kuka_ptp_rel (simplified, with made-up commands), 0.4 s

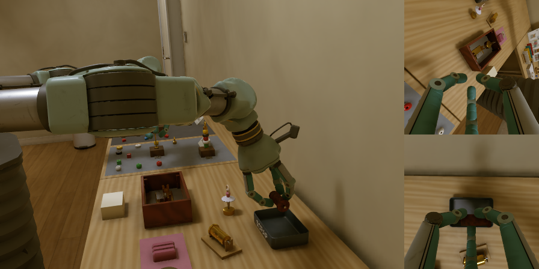R joints 95 42 -107 72 -123 74 -26, 681 -365 94, 39 -13 -91, -71 -67 -21, 23, tips 0 -18 145, 14 6 144, -21 12 146. L joints 82 24 -73 54 -98 109 -115, 593 86 159, -23 -63 -74, -25 -70 67, 20, tips 0 18 147, 16 -9 146, -16 -9 147. Torso joints 326. Camera 186 -919 453, 47 84 -28, 86 -51 -6

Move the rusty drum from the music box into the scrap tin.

R: PTP_REL {A1 -4.95, A2 -3.57, A3 0.92, A4 -8.09, A5 0.99, A6 -4.06, A7 -1.43}
R: GRIP(7.8)
L: PTP_REL {A1 -0.01, A2 0.04, A3 0.02, A4 0.10, A5 0.00, A6 -0.03, A7 0.07}
L: GRIP(20.6)
